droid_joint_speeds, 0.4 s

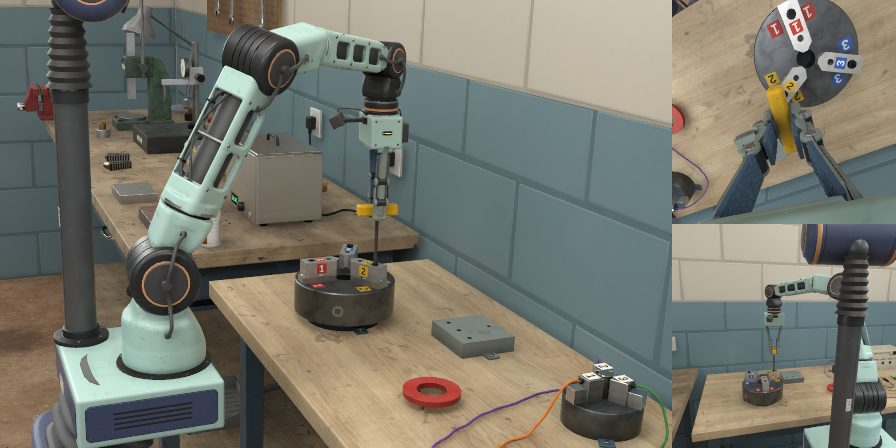R joints 6 22 40 82 -14 81 -136, 484 194 240, 0 -1 -100, 17 99 -1, 16. Torso joints 293. Base. Camera -259 -1382 690, 37 89 -27, 93 -38 3

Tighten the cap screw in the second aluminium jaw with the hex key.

[-0.11, -0.01, -0.15, -0.02, 0.06, 0.01, 0.70, 1.00, 0.000, 0.000, 0.000, 0.000]
